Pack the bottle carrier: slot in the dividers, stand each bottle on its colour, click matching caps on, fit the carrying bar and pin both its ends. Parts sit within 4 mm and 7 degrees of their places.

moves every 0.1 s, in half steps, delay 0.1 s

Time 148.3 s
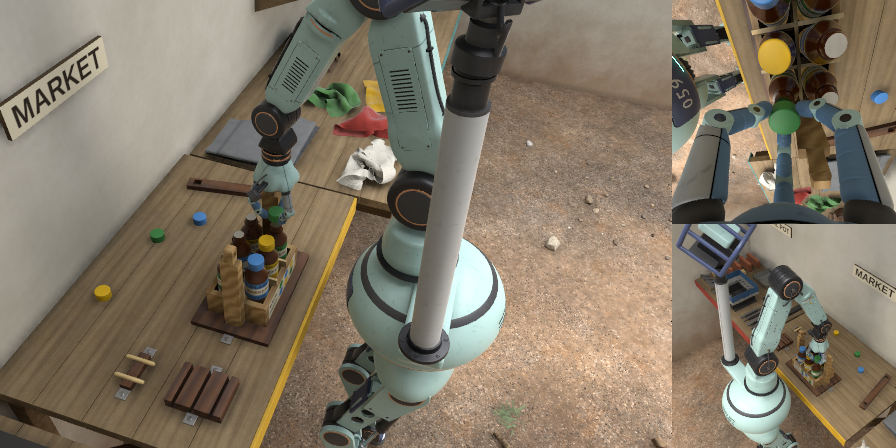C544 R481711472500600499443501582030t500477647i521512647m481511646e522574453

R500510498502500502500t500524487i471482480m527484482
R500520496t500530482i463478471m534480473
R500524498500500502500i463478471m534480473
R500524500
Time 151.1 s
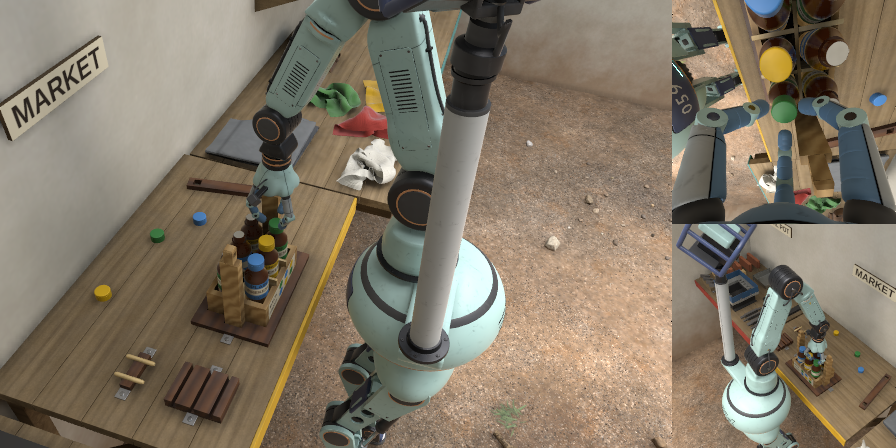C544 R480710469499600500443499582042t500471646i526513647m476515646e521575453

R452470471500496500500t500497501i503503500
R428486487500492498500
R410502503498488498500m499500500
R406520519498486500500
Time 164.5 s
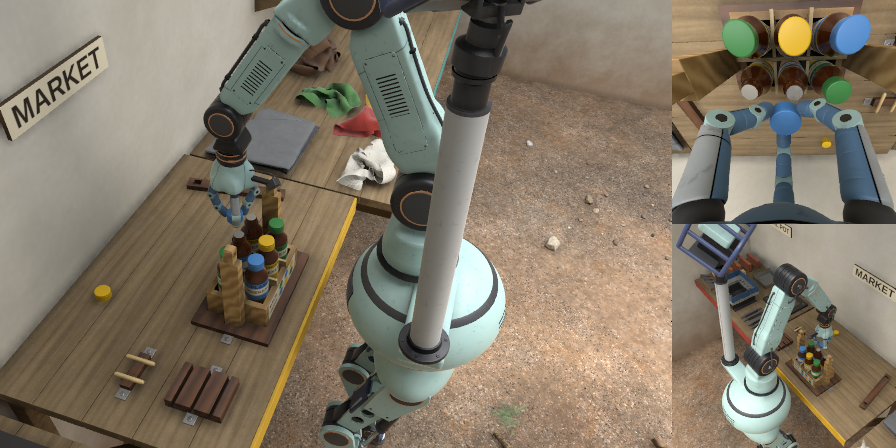C544 R461709464500600501427500431029t500479646i521512647m480511646e513578451

R510518486498494500500
Rt500510496m515494493
hold
hold
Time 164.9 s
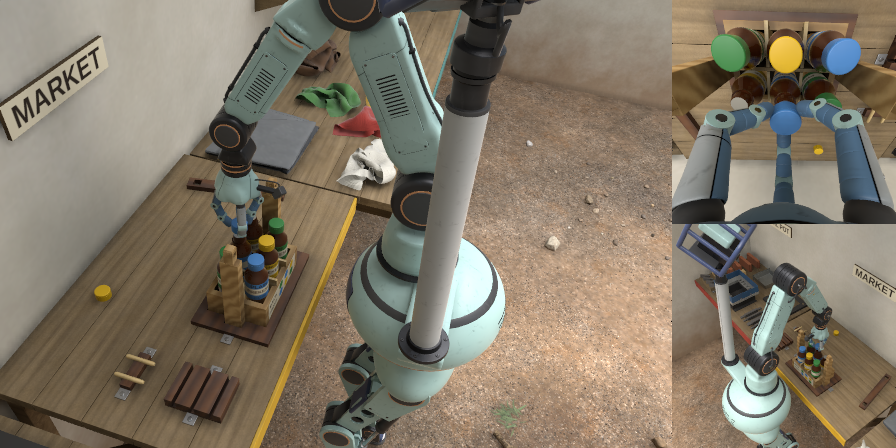C544 R462711462500600500429500429029t500479646i521512647m480512646e512578451

R496510502500500498500t500518492i476486486m523488487
R496520502t500527484i465480474m534482475
R496526500t500529482i463479471m536480472
R500526500
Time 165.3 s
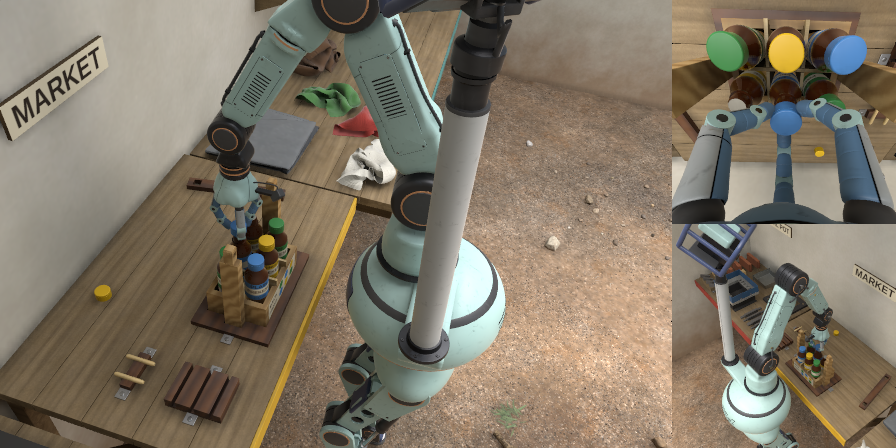C544 R461715462501600500429500429028t500481645i521512647m481511645e508580451

R500526500t500527484i462479471m536481473
R502526500i462478470
R500526500
R500524500
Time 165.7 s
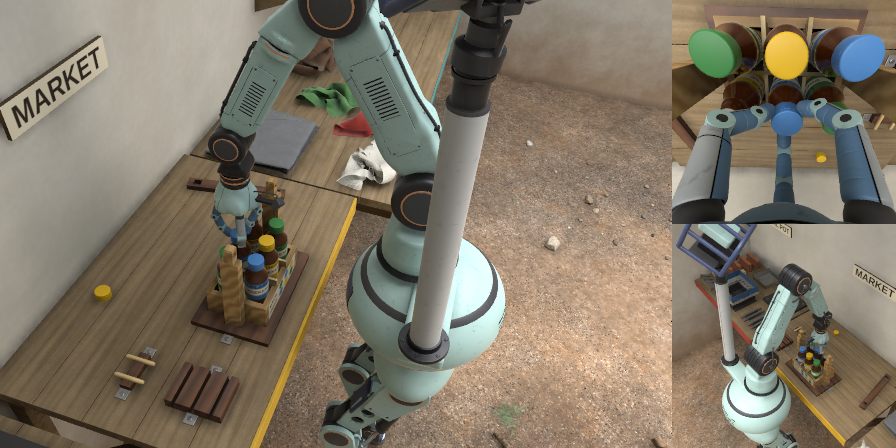C544 R461720462500600500429500429027t500481645i521512646m481511645e504583452

R500524500i463479472m536482474
R500524500t500528483m535480474
R498516500
R498504500502500498500
R498488500
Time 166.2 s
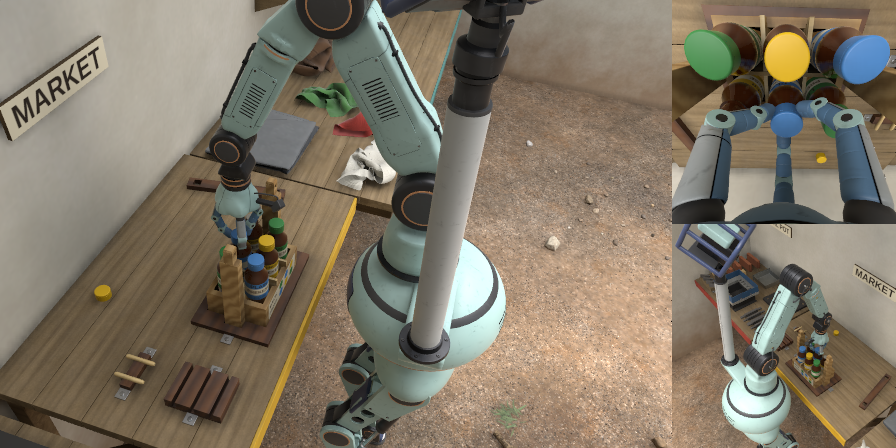C544 R461720462500600500429500429027t500481645i521511645m481510645e504583452

R498474500
R500476500
R502488500
R500494500
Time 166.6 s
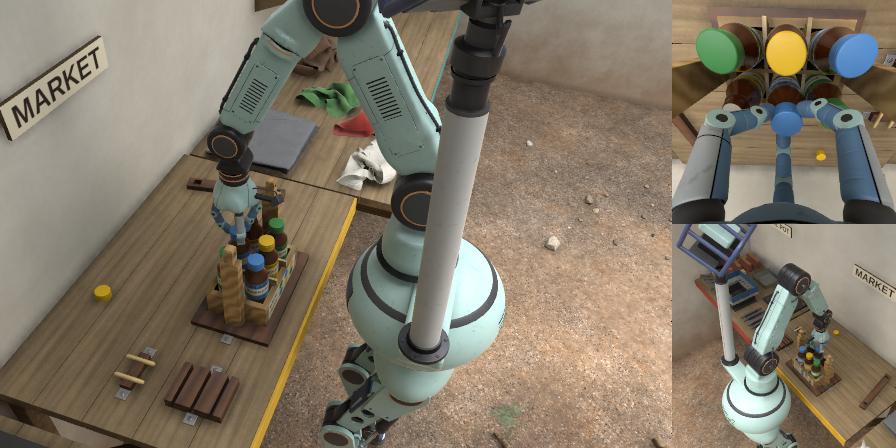C544 R461716462501600501429501429027t500481645i520512646m481510645e507581451

hold
hold
hold
R500508500
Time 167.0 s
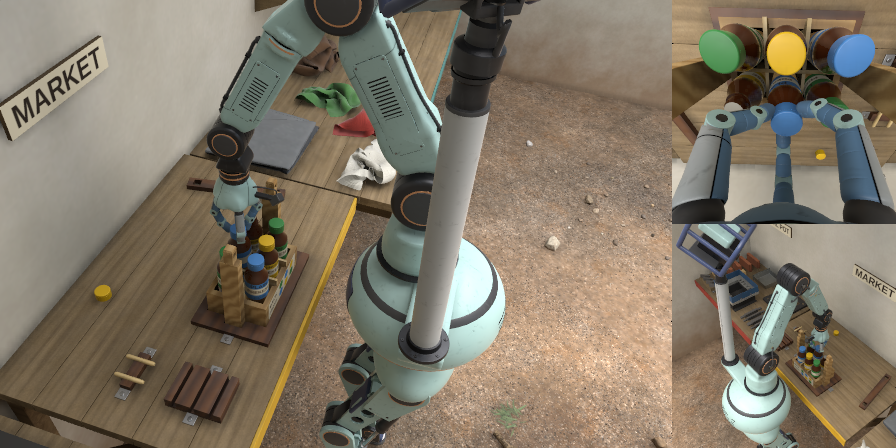C544 R461716462501600501429501429027t500481645i520512646m481510645e507581451

R500518500t500521489i471482482m529485482
R500518500t500508497i489493496m511494496
R500512500t500499500i501500500m499500500
R502506500t500497500i502502500m497501500
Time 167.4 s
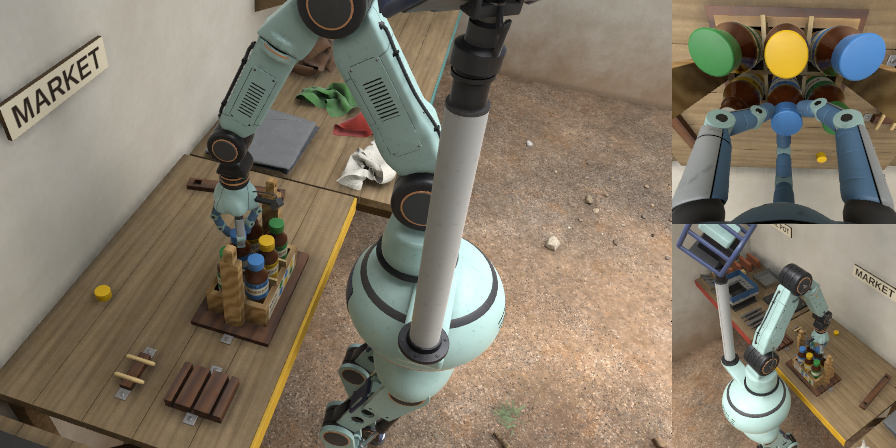C544 R461719462501600501429501429030t500479646i522512647m480511646e504582452

R502500500t500496499i504503499m496502499
R500480500t500491500i506504500m494504500
R496460500t500491500m494504500
R478454498t500490501i505503501m494504501
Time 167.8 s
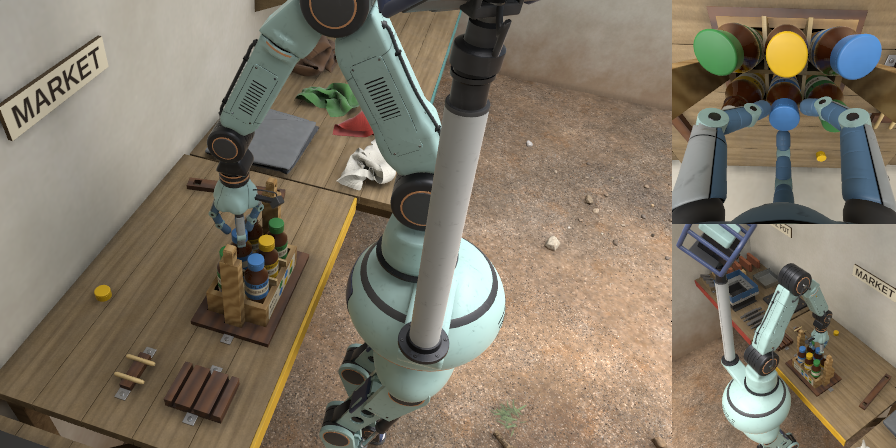C544 R461715462501600501429501429044t500471646i527516646m474514646e508580451

R456460496t500494501
R432484491498502500500t500497501i502501500
R416510487
R408532485
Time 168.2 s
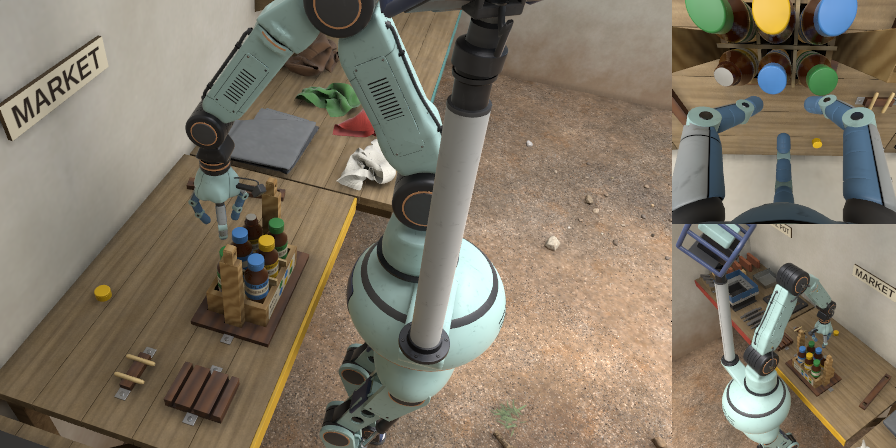C544 R447711460501600500428501430052t500465647i529517647m471516646e503583451

R406546483
R408552483
R410554483
R412554483
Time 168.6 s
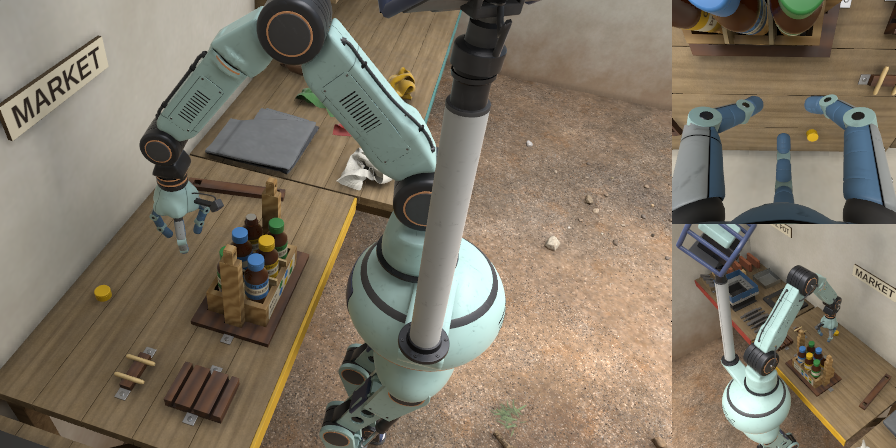C544 R427721457502600500428501430053t500465647i530517646m471516646e486597450

R410556483
R410556483
R410558483
R410558483
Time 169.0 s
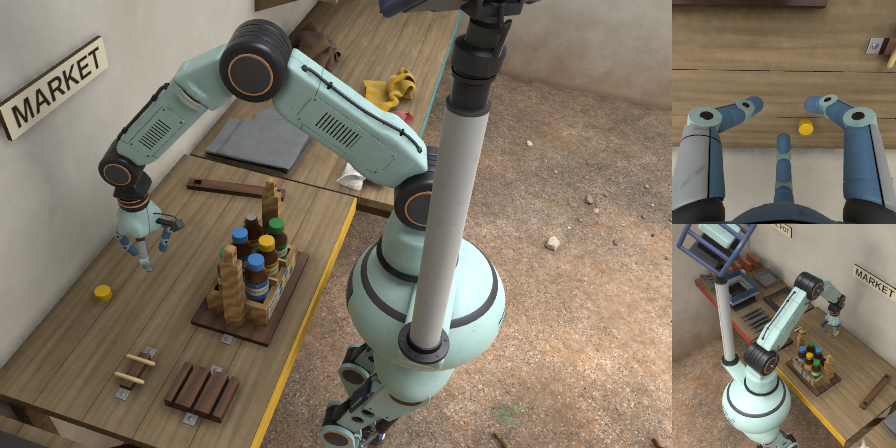C544 R407733453502600500429501430053t500465647i530517646m471516646e472614448

R412560483
R414560485
R420558485
R442548489
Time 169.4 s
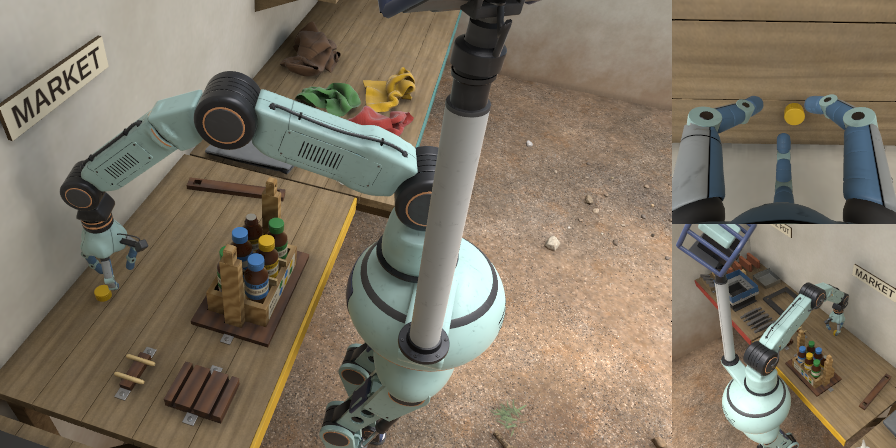C544 R389746450502600500429501430053t500465647i530517646m471516646e461638446

R462538494
R482520498
hold
R498500500
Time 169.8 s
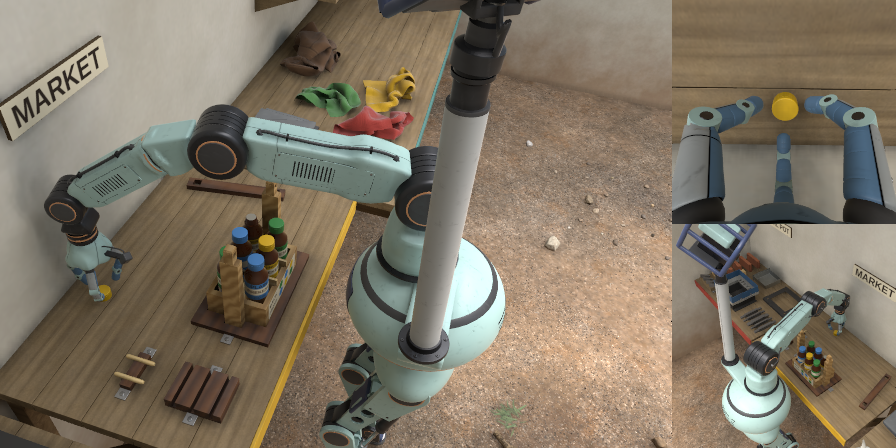C544 R384751449501600500429501430053t500465647i530517646m471516646e459648446

hold
hold
R500514500500500502500
R500530500t500505500i496498500m504498500
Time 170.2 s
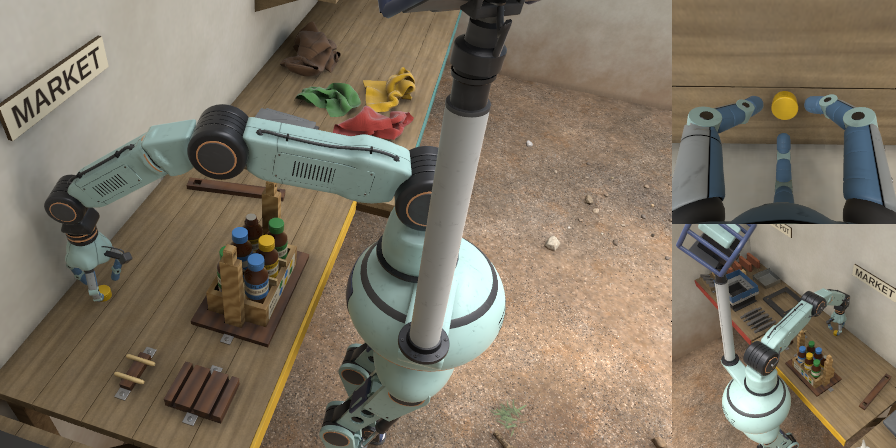C544 R384752449500600500429500430053t500465647i530517646m471516646e459648446

R500534502500500502500
R500530502t500505500i496498500m504498500
R500516500t500505500i496497500m504498500
Rt500505500i496497500m504498500
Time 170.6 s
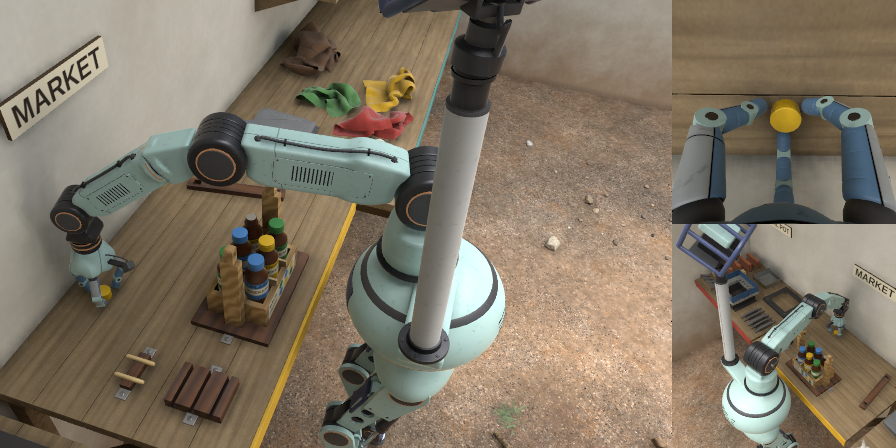C544 R384758449500600500429500430042t500471647i526515646m475514646e459652446

Rt500505500i496497500m504498500
Rt500505500i496498500m504498500
Rt500505500i496498500m504498500
R500498500t500505500i496498500m504498500
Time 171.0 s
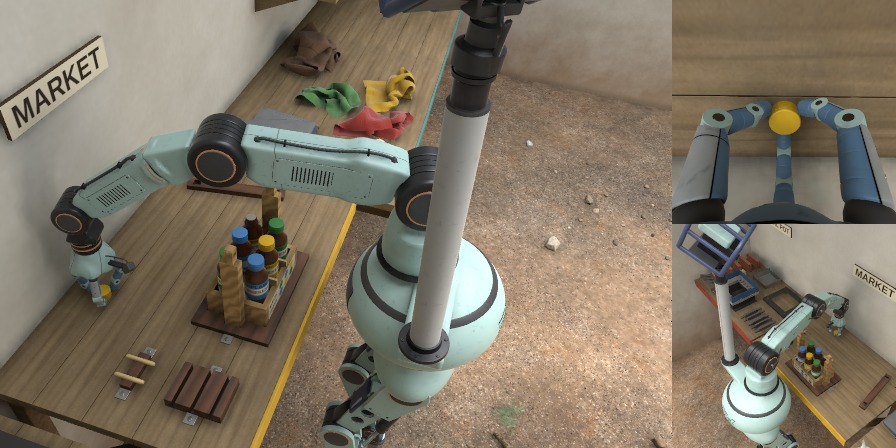C544 R383758449499600500429499430032t500477647i522512647m479512647e459652446

R504486502500498500500t500502499i498499499m502499499
R512474504500494500500t500505497i493495496m507496496
R534460512500490500500t500509496i488492494m512493494
R554452519500486500500t500511495i486492493m514492493
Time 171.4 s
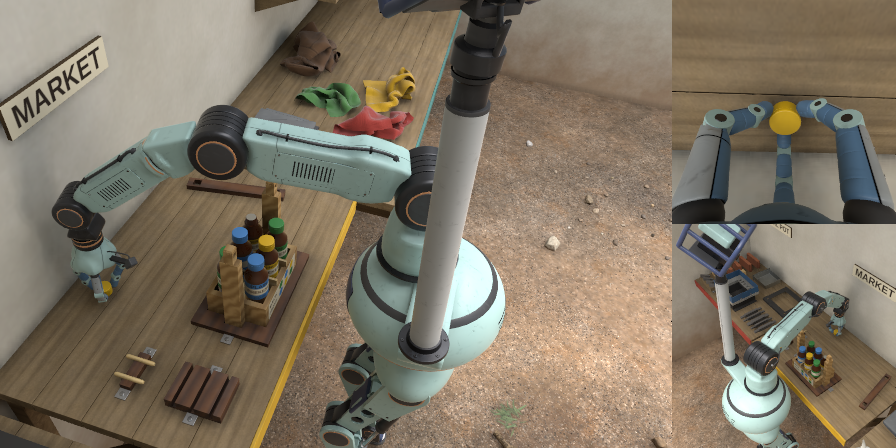C544 R387753450499600500432499427030t500478646i520512646m480512646e460643447

R568444523500484500500m513493494
R576444525500482498500i487493494
R580442527500480498500
R580442529500480498500
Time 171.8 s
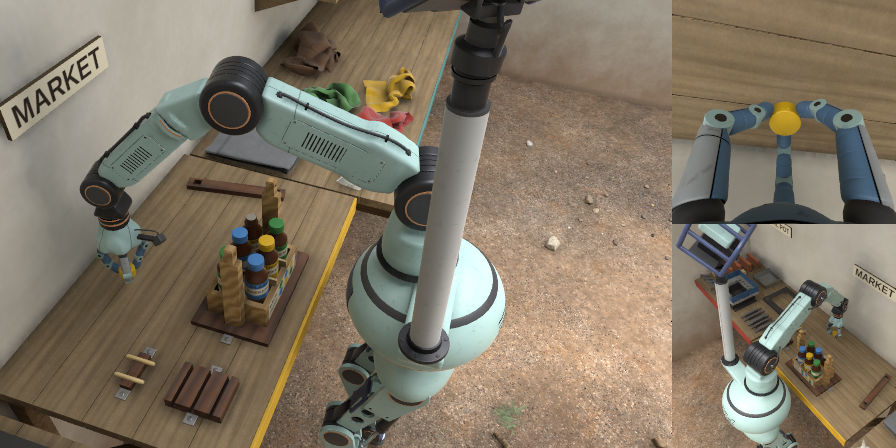C544 R401742455499600500441499419029t500479646i520512646m480511646e466626449

R580444529500480498500
R580446527500480498500
R580444529500480498500
R580444529500480498500
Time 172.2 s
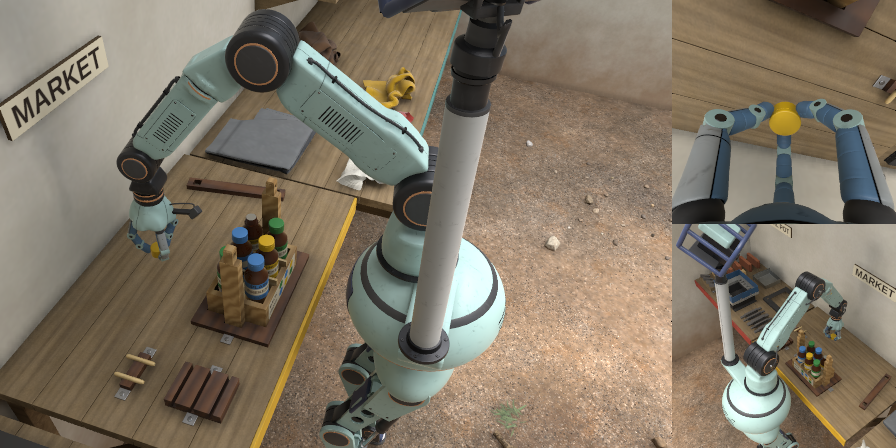C544 R421728462498600500456499410029t500479646i520512646m480511646e481603453

R580446529500482498500
R580446529500480498500
R582446529500480498500
R582448527500482498500
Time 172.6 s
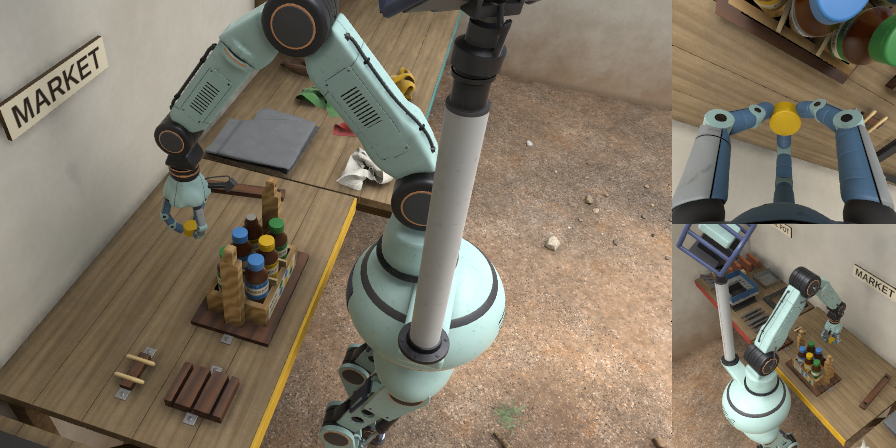C544 R437718467498600500468499405029t500479646i520512646m480511646e492592455

R582448529500482498500
R582454529500482496500
R582472529500482498500
R576490527500482498500
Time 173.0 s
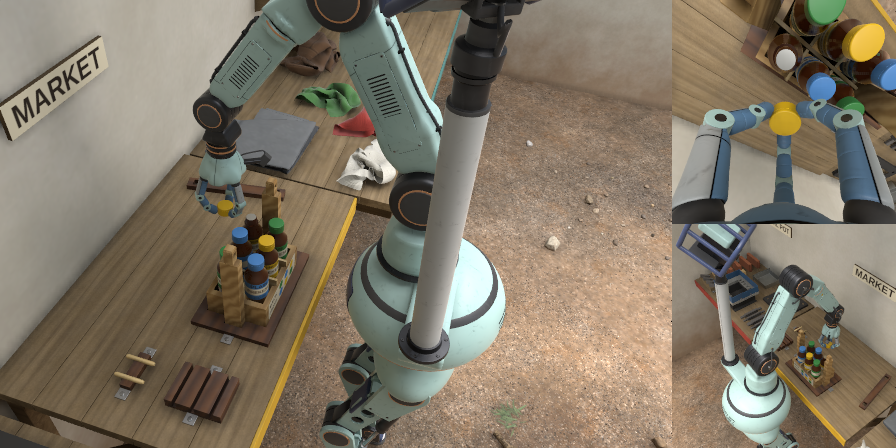C544 R458708474499600499483499401029t500479646i520512646m480511646e511579455

R554510519500486498500
R530524510500492498500
R512520504500496498500
Ri488491494
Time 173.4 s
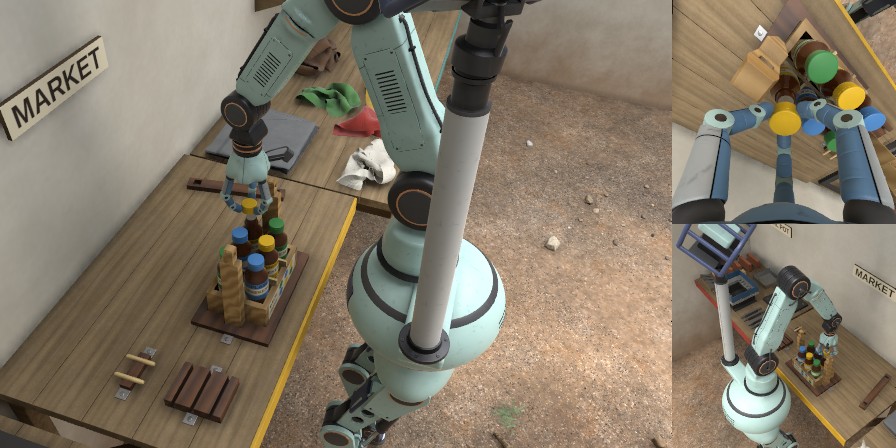C544 R466711477500600499490499400029t500479646i520512646m480511646e513578456

R500500500
hold
R500502500t500513495i484490492m516490492
R502510500502500500500t500522489i472484483m527484483
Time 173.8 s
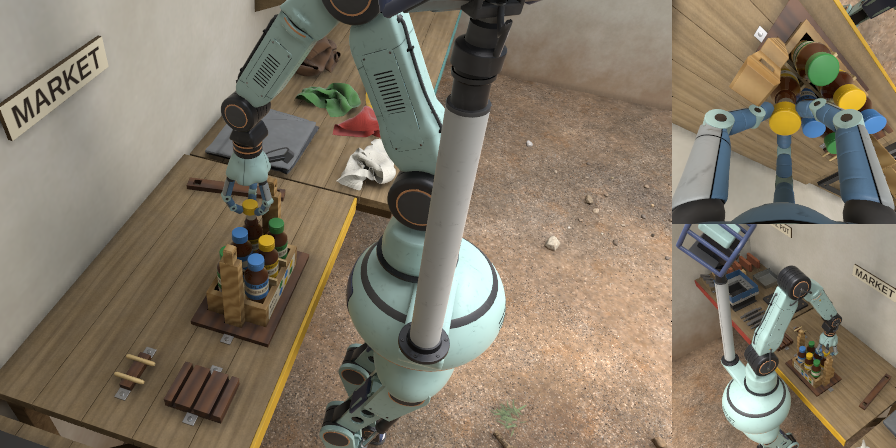C544 R466711477500600499490499400029t500479646i520511646m481511646e513579457

R504518498504500500500t500529483i465479474m535480474
R504524498t500529482i465479473m535480473
R502526500
R500526500
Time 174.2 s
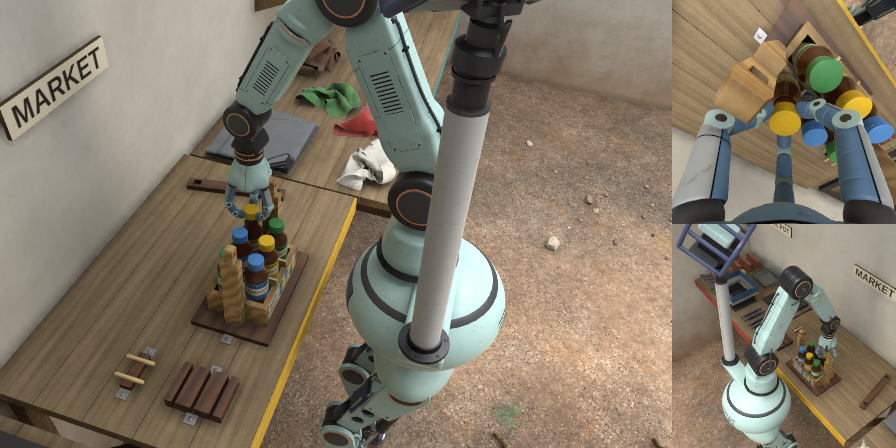C544 R466716476500600501490501400027t500480645i519511646m481511645e510580458

R500526500t500528483
R500526500
R500524500
R500526500
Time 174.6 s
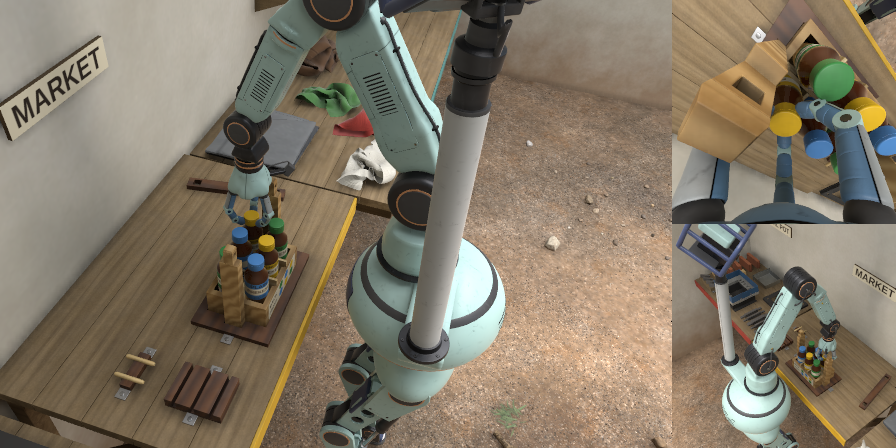C544 R466720476499600501490501400027t500480645i519511645m481511645e506582459

R500526500
R502516500500500498500
R502506500
R500490500
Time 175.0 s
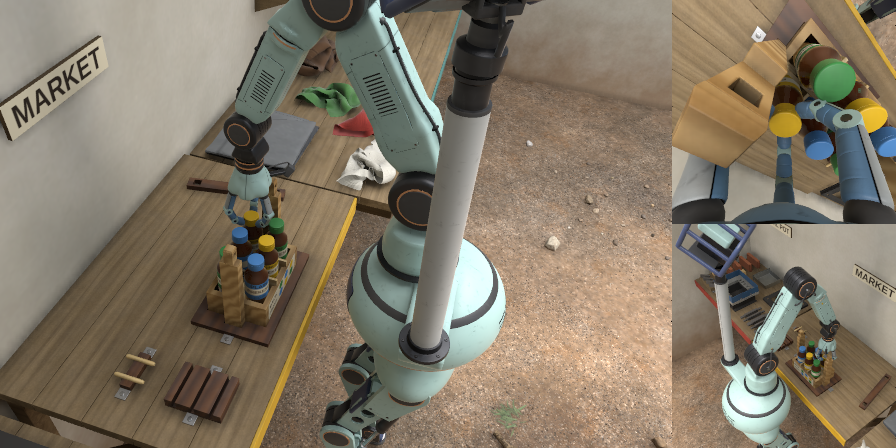C544 R466720476500600501490501400027t500480645i519511645m481511645e506582459

R500474500
R500476500
hold
hold
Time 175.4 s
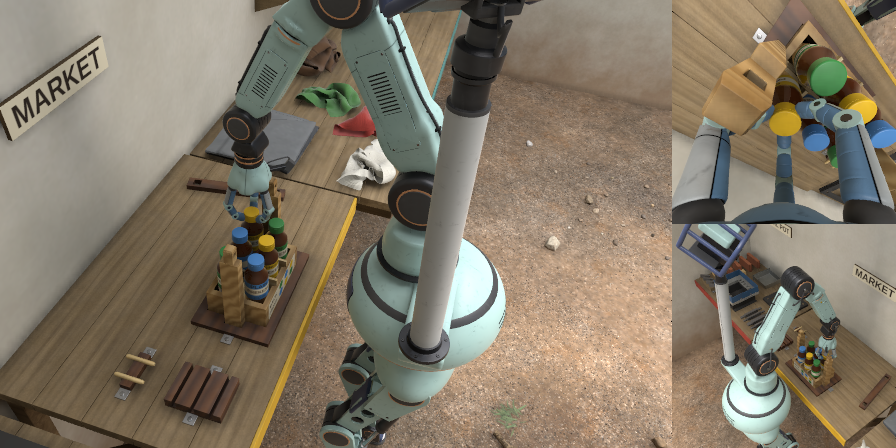C544 R467716476500600501490501400027t500480645i519511645m481511645e509581458

hold
hold
hold
Rt500527485i466481476m533481476
R500510500t500514494i482490491m517490491
